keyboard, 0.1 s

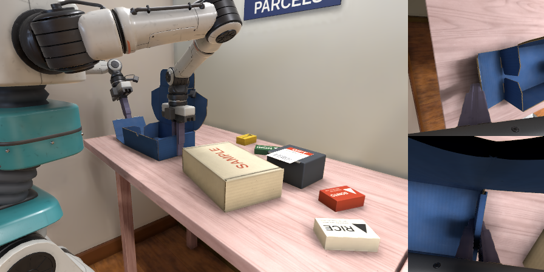R -89 294 852, -1 100 0, 69 0 -73, 9. L -334 244 1113, 28 91 -30, 63 -41 -66, 0. Base. Camera 1110, 0 27 96, 100 -1 0

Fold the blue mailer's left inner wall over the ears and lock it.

R> x2 L> d6 r3 s6
